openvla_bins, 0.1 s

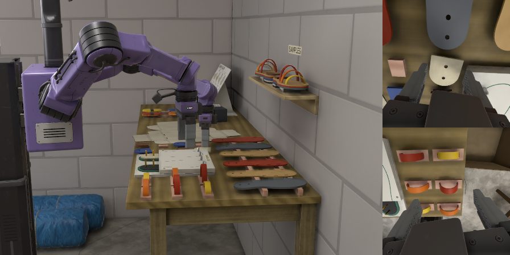R -15 38 1450, 0 98 22, 23 21 -95, 94. L 58 59 1939, 0 98 21, -6 21 -98, 65. Base. Camera 520, 0 -98 -21

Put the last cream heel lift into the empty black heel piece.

128 128 128 128 128 128 255 128 128 128 128 128 128 177 128 128 128
